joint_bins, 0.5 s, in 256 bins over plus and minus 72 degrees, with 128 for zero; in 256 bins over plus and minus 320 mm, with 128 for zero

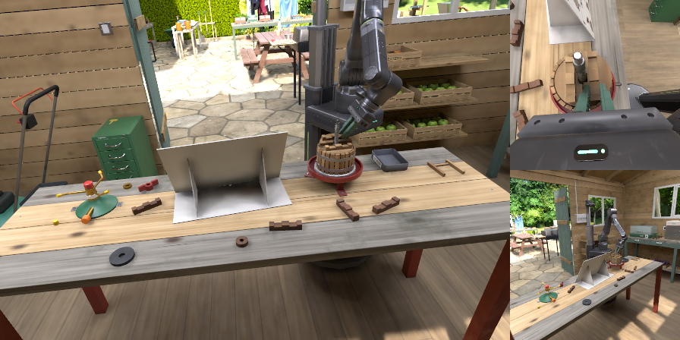R joints 38 38 95 135 -56 105, 339 -329 185, -36 -46 -81, -88 44 14, 17. Torso joints 511. Base. Camera 1096 -1140 663, -76 42 -50, 52 85 -7

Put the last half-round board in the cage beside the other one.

128 129 130 125 135 135 1 128 128 128 128
